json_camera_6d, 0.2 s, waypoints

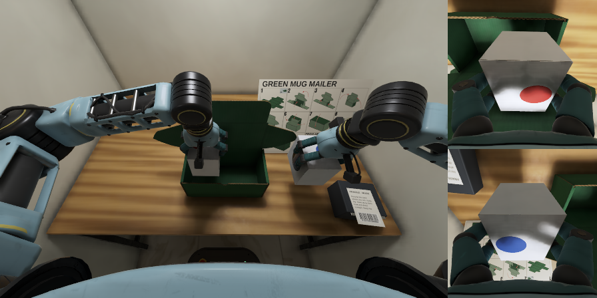R 254 22 455, 0 35 94, -100 -1 0, 78, tips 18 -47 131, 19 47 131, -19 47 131, -19 -47 131. L -52 -5 480, 0 34 94, -100 -1 1, 78, tips 19 50 132, 19 -44 131, -19 -45 131, -19 49 131. Base. Head 0 54. Camera 1385, 0 -58 -81
{"right": {"position": [0.254, 0.022, 0.455], "rotation": [-0.008, 0.937, -0.349, -1.000, -0.007, 0.003], "gripper": 0.078, "thumb": [0.018, -0.047, 0.131], "index": [0.019, 0.047, 0.131], "middle": [-0.019, 0.047, 0.131], "ring": [-0.019, -0.047, 0.131]}, "left": {"position": [-0.052, -0.005, 0.480], "rotation": [-0.007, 0.939, -0.344, -1.000, -0.005, 0.006], "gripper": 0.078, "thumb": [0.019, 0.050, 0.132], "index": [0.019, -0.044, 0.131], "middle": [-0.019, -0.045, 0.131], "ring": [-0.019, 0.049, 0.131]}, "base": [0.000, 0.000, 0.000], "head": [-0.001, 0.948]}

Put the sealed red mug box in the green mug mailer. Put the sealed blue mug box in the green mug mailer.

{"right": {"position": [0.254, 0.021, 0.454], "rotation": [-0.008, 0.937, -0.349, -1.000, -0.007, 0.002], "gripper": 0.063, "thumb": [0.018, -0.039, 0.131], "index": [0.019, 0.034, 0.131], "middle": [-0.019, 0.033, 0.131], "ring": [-0.019, -0.034, 0.131]}, "left": {"position": [-0.053, 0.022, 0.511], "rotation": [-0.008, 0.939, -0.345, -1.000, -0.006, 0.006], "gripper": 0.063, "thumb": [0.019, 0.043, 0.132], "index": [0.019, -0.031, 0.131], "middle": [-0.019, -0.032, 0.131], "ring": [-0.019, 0.035, 0.132]}, "base": [0.000, 0.000, 0.000], "head": [0.002, 0.947]}
